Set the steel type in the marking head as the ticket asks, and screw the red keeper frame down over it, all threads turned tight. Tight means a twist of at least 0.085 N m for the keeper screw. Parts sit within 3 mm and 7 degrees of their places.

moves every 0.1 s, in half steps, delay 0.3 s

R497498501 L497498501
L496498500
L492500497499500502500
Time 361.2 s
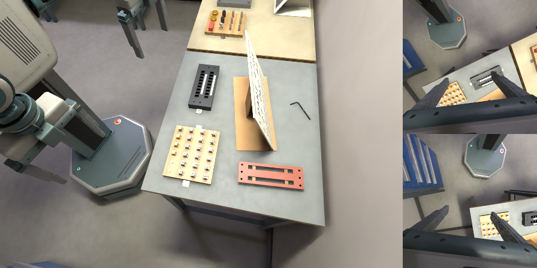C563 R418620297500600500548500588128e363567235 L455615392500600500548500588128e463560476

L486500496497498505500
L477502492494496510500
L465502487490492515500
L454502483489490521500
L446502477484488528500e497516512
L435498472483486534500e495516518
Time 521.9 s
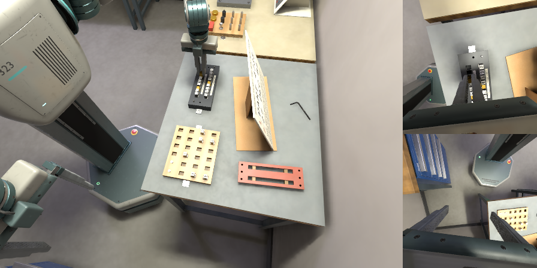C563 R420620263500600500544500590128e367570199 L490672412500600500598500480011e471590493

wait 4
L499500502
L499506502
L499512502
L497516501
L497518501
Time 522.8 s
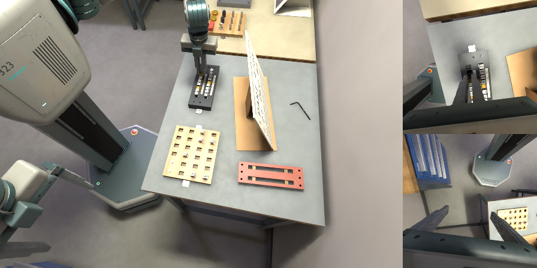C563 R420620263500600500544500590128e367570199 L490673411500600500598500480011e472590493

L498518499e506498499
hold
L498506499
hold
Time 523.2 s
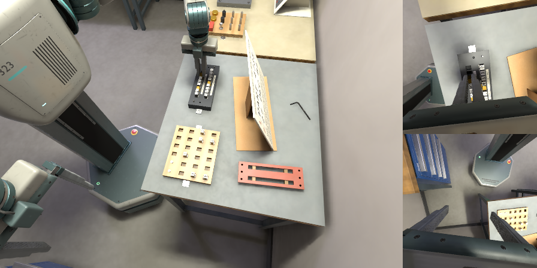C563 R420620263500600500544500590128e367570199 L490675412500600500598500480011e472591493

hold
hold
L498498499498500499511
hold
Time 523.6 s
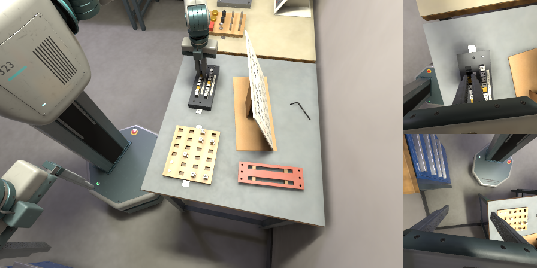C563 R420620263500600500544500590128e367570199 L490677412500600500598500480011e472590492

hold
L497498501500500500500
L497496501
L497482501
L498464499
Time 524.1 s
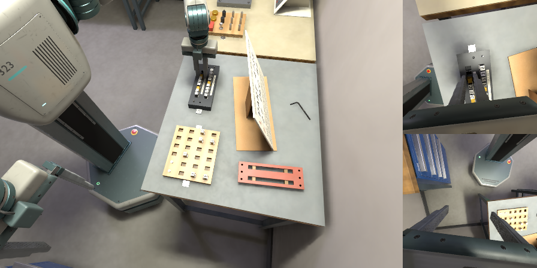C563 R419620263500600500544500590128e367570199 L490677411500600499598500480022e472590493

L500454488
L503456469
L507470433
L512484399
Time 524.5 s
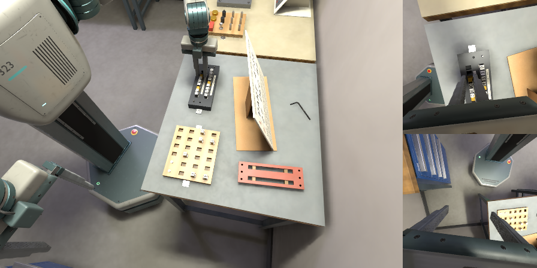C563 R420620263500600500544500590128e367570199 L490674411500600500598500480022e472590493

L516494375
L515500365e605514373
L516500360e599512364
L516500360e591506358
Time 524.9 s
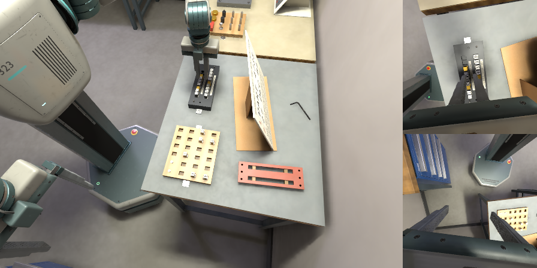C563 R419620263500600500544500590128e367570199 L492669401500600500598500480022e478590487

L516500360e579510361
L517500359e570510357
L517500359
L517502359
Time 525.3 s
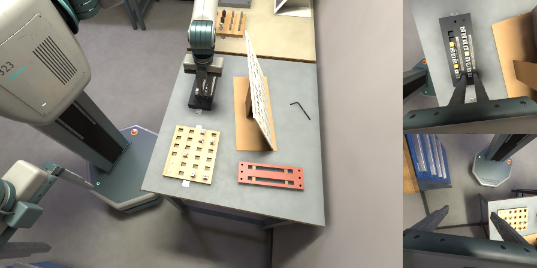C563 R420620263500600500544500590128e368570199 L495670379500600500598500480022e494592466

L516502360
L516502363
L513502375
L513502394
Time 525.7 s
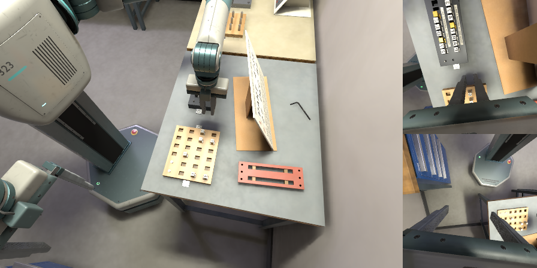C563 R419620263500600500544500590128e367570199 L497670357500600500598500480022e504593444

L508508424
L505514451
L502520475
L501522491
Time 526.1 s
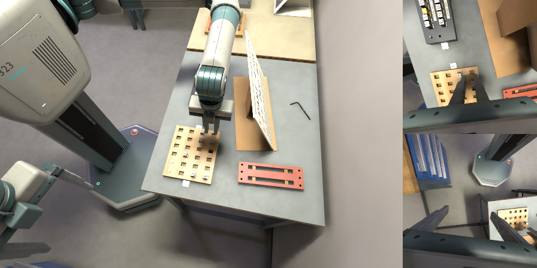C563 R419620263500600500544500590128e367570199 L500671338500600500598500480022e509595424

L499516497e500506493
hold
hold
L499500502
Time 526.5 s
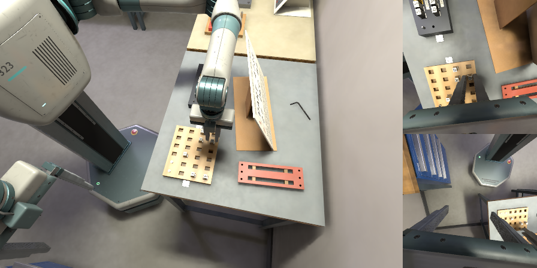C563 R419620263500600500544500590128e367570199 L500674333500600500598500480022e509597418

hold
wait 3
L500498504
hold
hold
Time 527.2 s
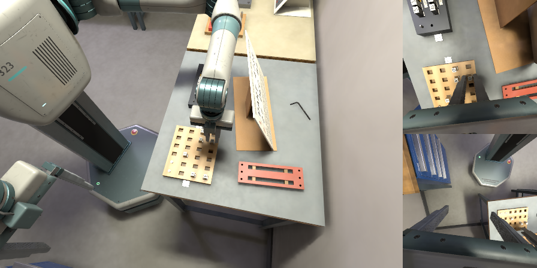C563 R419620263500600500544500590128e367570199 L500675333500600500598500480022e509597417

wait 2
L499514502
L499526502
L497530501
L497524501
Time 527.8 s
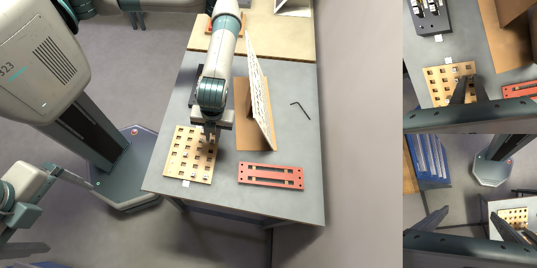C563 R419620263500600500544500590128e367570199 L500675334500600500598500480022e509597418

hold
L499506502
hold
L499498502500500500486
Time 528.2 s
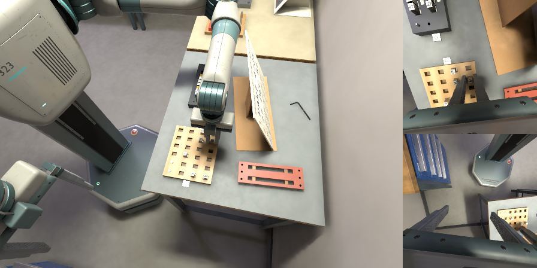C563 R419620263500600500544500590128e367570199 L500679333500600500598500480022e509599417

L499498502
hold
hold
L499496502
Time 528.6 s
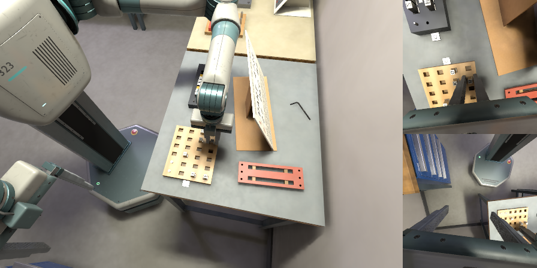C563 R419620263500600500544500590128e367570199 L500680333500600500598500480020e509600417

L499482502500500500496
L499466502
L498444506500500500504
L497430512
L493430536
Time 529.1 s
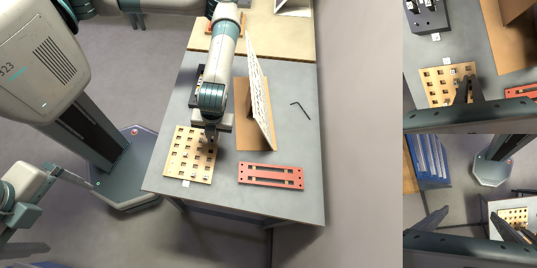C563 R419620263500600500544500590128e367570199 L500679333500600500598500480011e509600417

L491442563
L489462595e490472591
L486480619
L483492634
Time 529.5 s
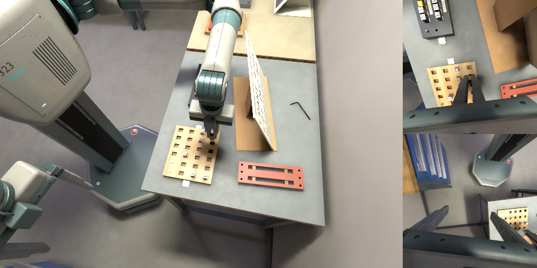C563 R419620263500600500544500590128e367570199 L500669336500600500598500480011e509595419

L482498640
L482498640
L482498640
L481498642
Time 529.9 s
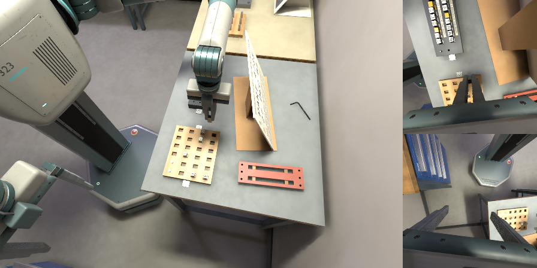C563 R419620263500600500544500590128e367570199 L498666354500600499598500480011e507591436

L481500642
L479500641
L480500639e411486628
L482498640e401482624
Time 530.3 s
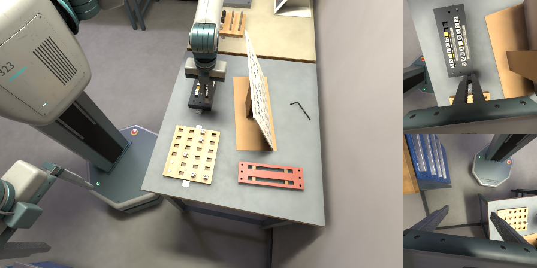C563 R419620263500600500544500590128e367570199 L496666376500600499598500480011e499591458

L481498637
L482498624
L484498606
L489500576
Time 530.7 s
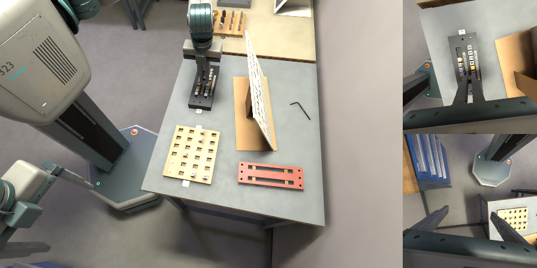C563 R419620263500600500544500590128e367570199 L493666398500600499598500480011e485589479

L493506548
L497518524
L498530511
L498532503
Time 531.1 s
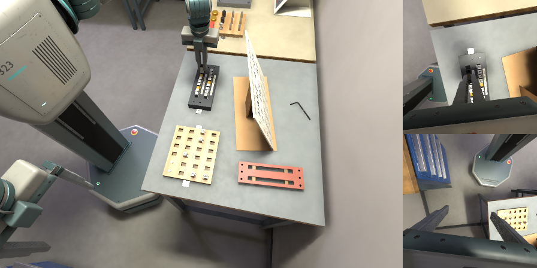C563 R419620263500600500544500590128e367570199 L491666414500600500598500480011e470587494

L496528502
hold
hold
hold
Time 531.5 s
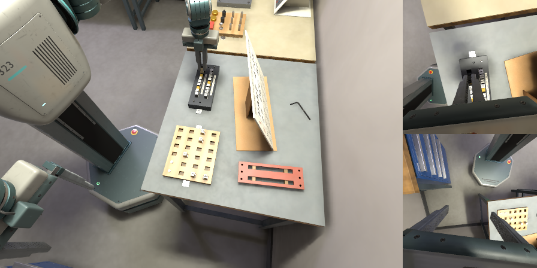C563 R420620263500600500544500590128e367570199 L491671416500600500598500480011e468588496

L498500499
hold
hold
hold
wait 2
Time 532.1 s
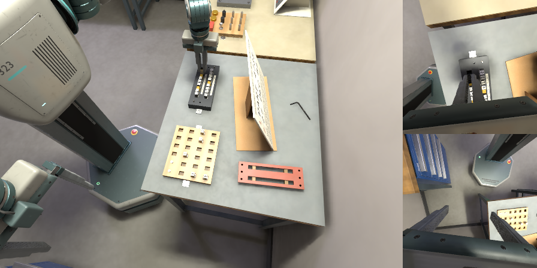C563 R420620263500600500544500590128e367570199 L491672416500600500598500480011e468589496

L497496498
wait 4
L497502501
L497508501
L497514501
L497516501
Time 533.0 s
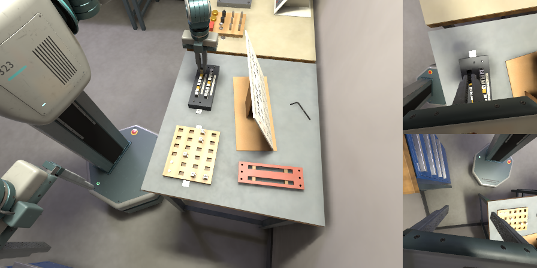C563 R420620263500600500544500590128e367570199 L491672416500600500598500480011e468589496

L498518499
L498518499
hold
hold
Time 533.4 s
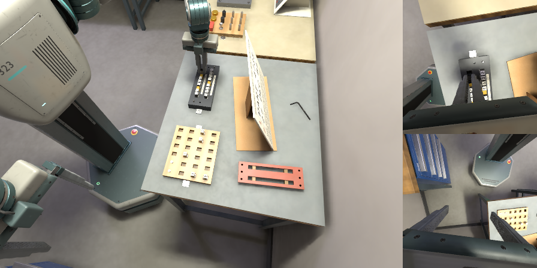C563 R420620263500600500544500590128e367570199 L491674416500600500598500480011e468589496

L497502501
hold
hold
hold
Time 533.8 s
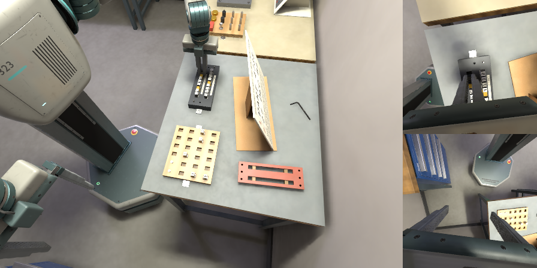C563 R420620263500600500544500590128e367570199 L491677416500600500598500480011e469590495

L497498501500500500511
hold
hold
hold
L500494500
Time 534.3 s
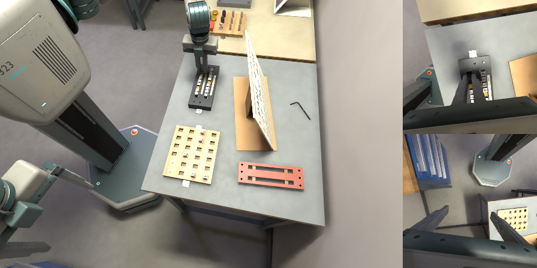C563 R420620263500600500544500590128e367570199 L491677416500600500598500480022e469590495

L500480500
L499464497
L496456488
L492456469
L486468429
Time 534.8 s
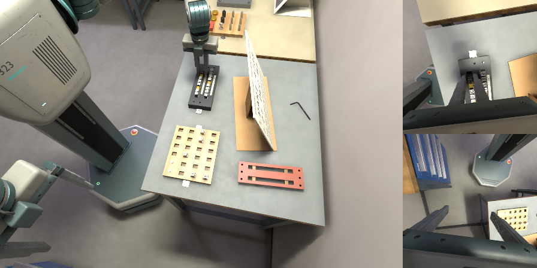C563 R420620263500600500544500590128e367570199 L491676416500600500598500480022e468590495

L482482394e593506417
L478494367
L475500353
L473500350
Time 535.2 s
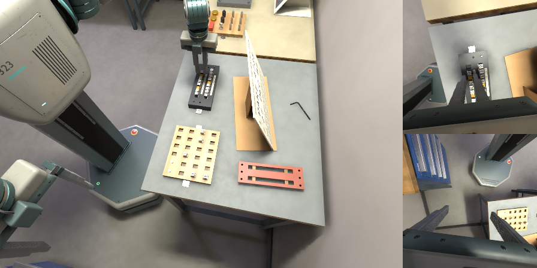C563 R419620263500600500544500590128e367570199 L490670410500600500598500480022e471589493

L471500349
L472500351
L473502350e581518336
L473502350e569516333
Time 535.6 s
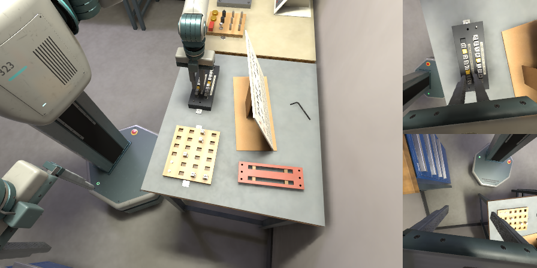C563 R420620263500600500544500590128e368570199 L487670387500600500598500480022e489591474

L474500348e558510328
L473500350
L473500350
L473500350
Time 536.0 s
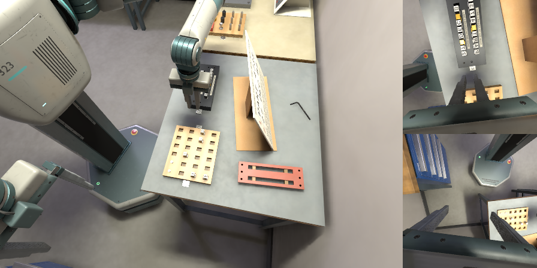C563 R420620263500600500544500590128e368570199 L483670364500600501598500480022e503594448

L473502352
L477502369
L479502392
L485506424
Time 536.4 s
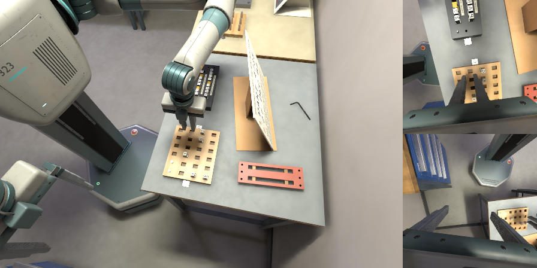C563 R419620263500600500544500590128e367570199 L479670340500600501598500480022e509596422

L491512451
L496520476
L498522492
L498518499
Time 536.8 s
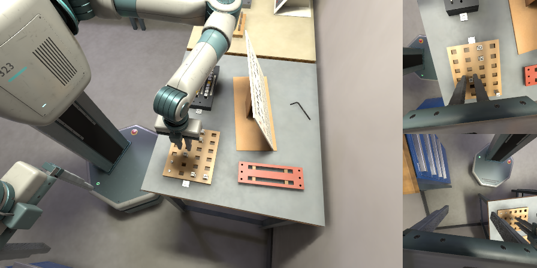C563 R419620262500600500544500590128e367570199 L476671323500600501598500480022e509598402

hold
L499504502
L499500502
hold
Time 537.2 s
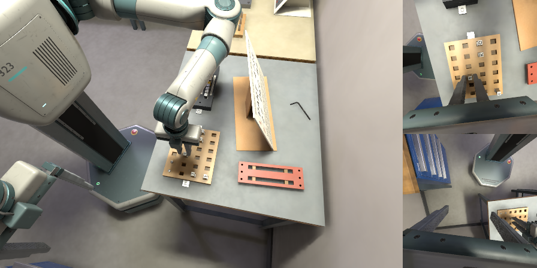C563 R419620263500600500544500590128e367570199 L475674321500600500598500480022e508600399

hold
hold
hold
L500498504
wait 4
L501514503
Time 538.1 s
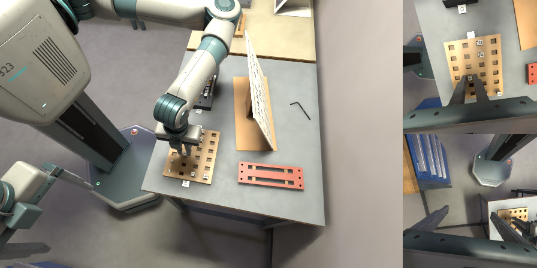C563 R419620263500600500544500590128e367570199 L475675321500600500598500480022e508601399

L501528503
L501532503e497516501
L499524502e498510499
L499512502
hold
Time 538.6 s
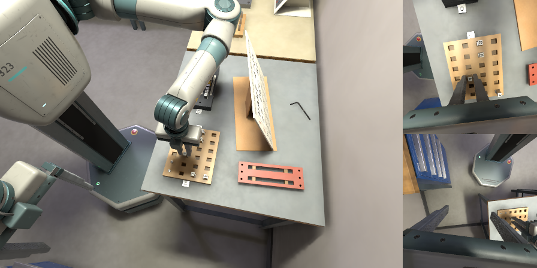C563 R419620263500600500544500590128e367570199 L475677321500600500598500480022e508602399

hold
L499498502500500500486
hold
hold
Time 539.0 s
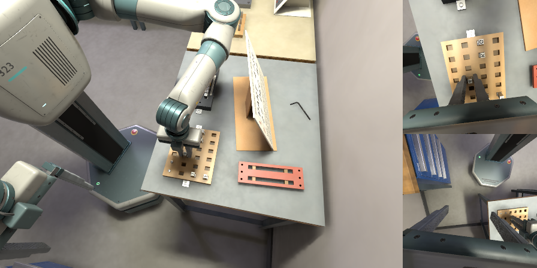C563 R419620263500600500544500590128e367570199 L476680321500600500598500480022e508603399

hold
L499496502
L498484503498500499496
L500466504
L500444507500500500504
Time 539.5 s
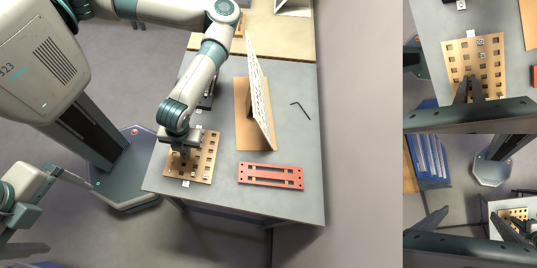C563 R419620263500600500544500590128e367570199 L475680321500600500598500480011e508603399

L501430513500500500500
L505430537
L508442562
L513462599
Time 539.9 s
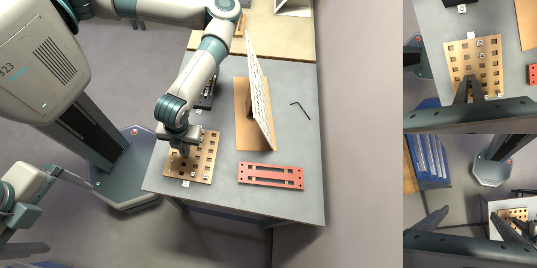C563 R419620263500600500544500590128e367570199 L476675321500600500598500480011e508601399

L519480626
L523492643e491488651
L523496650e482488662
L522498652e471490664
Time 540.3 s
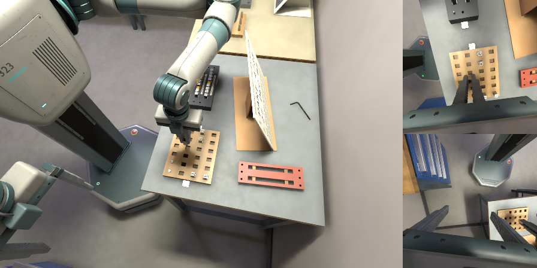C563 R419620262500600500544500590128e367570199 L477666331500600499598500480011e509595407

L522498652e460492667
L522498652e448488666
L522500652e437484662
L522500652
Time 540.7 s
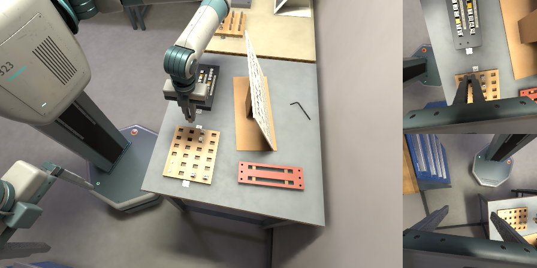C563 R419620263500600500544500590128e367570199 L481666354500600499598500480011e507593432

L521500653
L519498652
L519498652
L520498651
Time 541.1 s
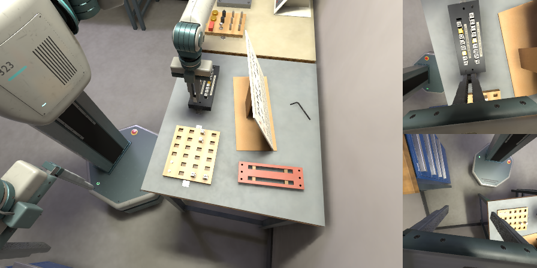C563 R419620263500600500544500590128e367570198 L485666378500600499598500480011e498591459

L521498649
L519498633
L514498611
L510502577
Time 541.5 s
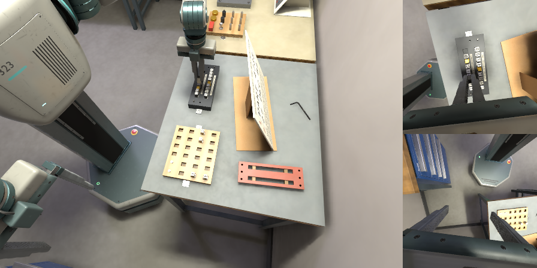C563 R419620263500600500544500590128e367570198 L489666401500600499598500480011e482589483

L508506548
L504518524
L501530510
L498532503
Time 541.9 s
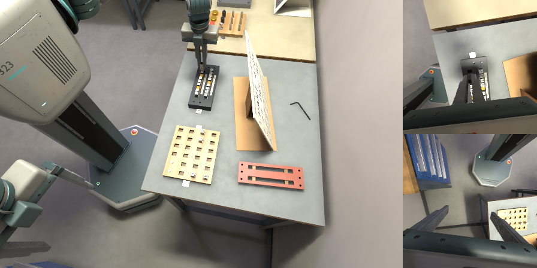C563 R419620263500600500544500590128e367570199 L491666418500600499598500480011e466587498

L497528501
hold
hold
hold
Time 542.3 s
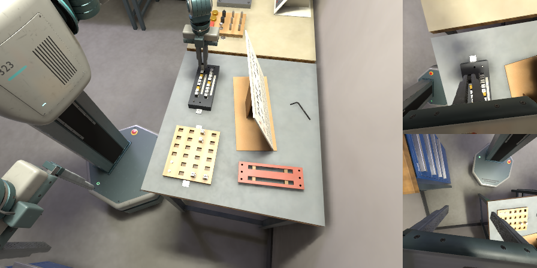C563 R420620263500600500544500590128e367570199 L492671420500600500598500480011e464588499

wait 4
L497498498
hold
hold
hold
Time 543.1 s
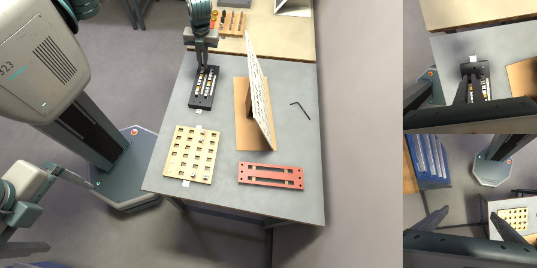C563 R420620263500600500544500590128e367570199 L492672420500600500598500480011e464588499

L498502499
L498506499
L497512501
L497516501
L497518501
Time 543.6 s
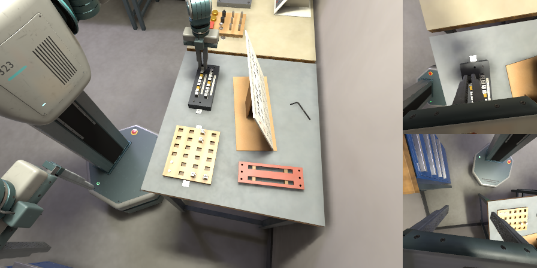C563 R420620263500600500544500590128e367570199 L492672420500600500598500480011e464588499

L498518499
L498514499
hold
hold
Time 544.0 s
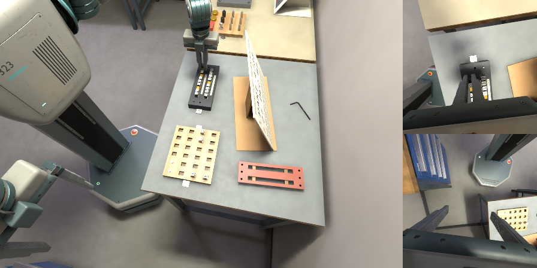C563 R420620263500600500544500590128e367570199 L492675420500600500598500480011e465589498

hold
hold
L497498501500500500511
hold
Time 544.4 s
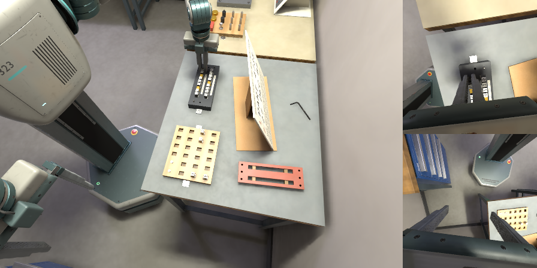C563 R420620263500600500544500590128e367570199 L492677420500600500598500480011e465589498

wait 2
L498488499
L498472499
L498454499
L497440501
